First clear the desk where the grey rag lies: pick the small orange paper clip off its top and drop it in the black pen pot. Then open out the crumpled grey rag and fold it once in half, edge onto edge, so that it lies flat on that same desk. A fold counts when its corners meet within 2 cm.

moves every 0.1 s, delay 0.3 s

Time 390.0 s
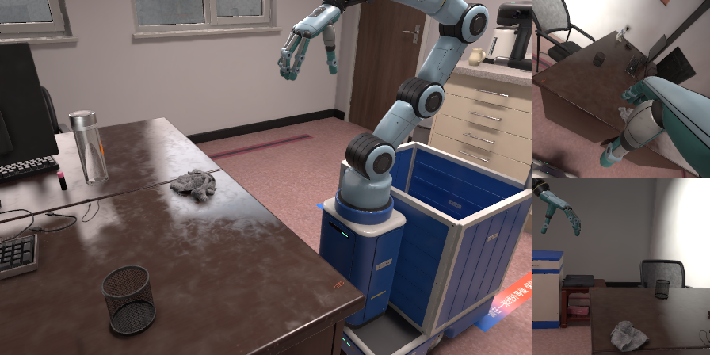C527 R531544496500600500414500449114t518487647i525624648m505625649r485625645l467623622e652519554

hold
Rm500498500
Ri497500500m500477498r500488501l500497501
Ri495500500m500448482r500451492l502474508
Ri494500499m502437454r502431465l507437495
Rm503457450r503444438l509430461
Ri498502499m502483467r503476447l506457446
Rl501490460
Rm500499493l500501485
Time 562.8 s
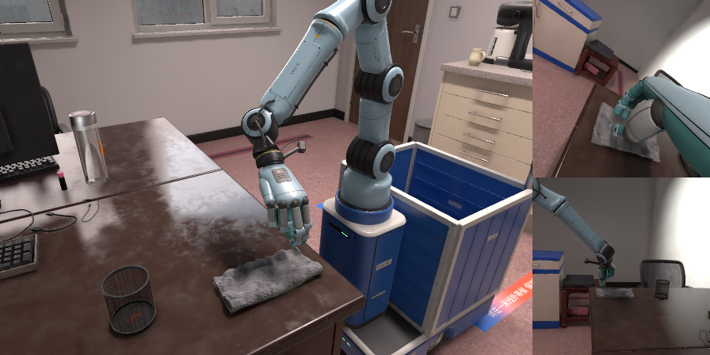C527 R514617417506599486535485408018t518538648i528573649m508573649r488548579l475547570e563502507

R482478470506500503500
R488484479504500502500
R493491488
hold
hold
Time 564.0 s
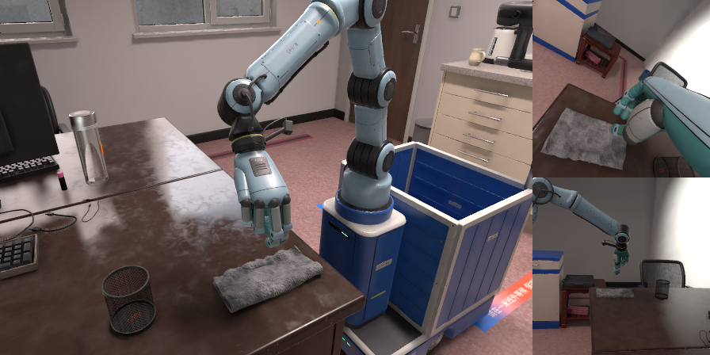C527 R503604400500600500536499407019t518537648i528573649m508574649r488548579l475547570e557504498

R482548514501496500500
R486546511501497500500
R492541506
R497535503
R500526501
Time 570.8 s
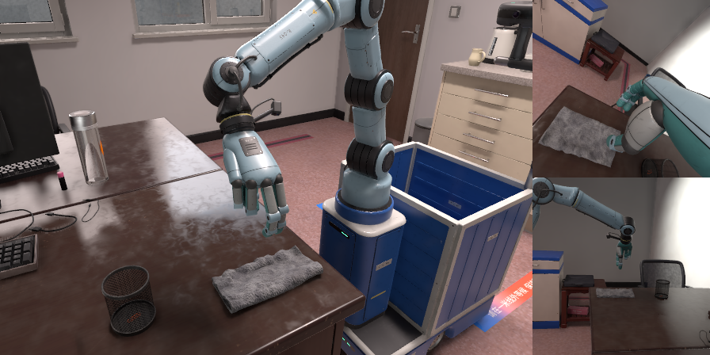C527 R499593399500600500542500409064t518515648i528596649m508596649r488548579l475547570e556504498

hold
hold
hold
hold
hold
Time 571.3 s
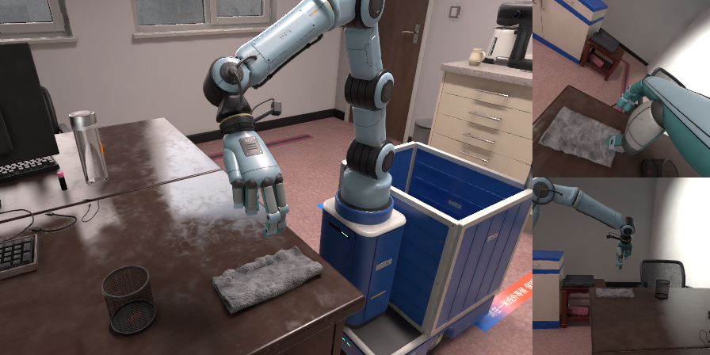C527 R499593399500600500542500409064t518515648i528596649m508596649r488548579l475547570e556504498

done
